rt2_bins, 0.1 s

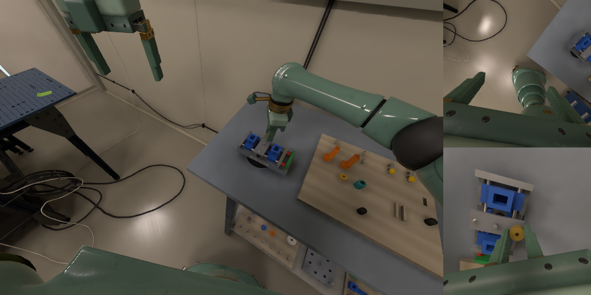R 584 -80 90, 0 0 -100, 100 8 0, 24. L 444 259 358, 0 0 -100, 0 -100 0, 110. Base. Camera 161 15 515, 61 12 -78, 19 -98 0

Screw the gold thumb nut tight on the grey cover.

0 128 128 128 128 128 85 254 128 128 128 128 128 128 0 128 128 128
